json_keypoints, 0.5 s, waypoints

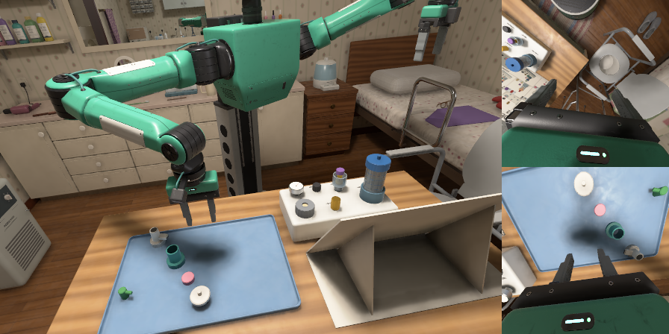R 453 -521 137, 0 0 -100, -50 -87 0, 48. L 597 211 414, 0 0 -100, 0 100 0, 110. Base. Camera 927 -697 579, -69 49 -53, 62 78 -8
{"right": {"points": [453.6, -521.2, 257.3, 470.0, -491.6, 137.3, 436.3, -550.2, 137.3]}, "left": {"points": [597.0, 211.3, 534.2, 596.8, 276.4, 414.3, 596.8, 146.4, 414.2]}, "base": [0.0, 0.0, 0.000]}

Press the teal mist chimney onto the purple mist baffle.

{"right": {"points": [416.6, -601.5, 206.9, 433.0, -572.3, 86.7, 399.2, -631.0, 87.0]}, "left": {"points": [596.9, 211.4, 534.2, 596.8, 276.4, 414.2, 596.8, 146.4, 414.2]}}
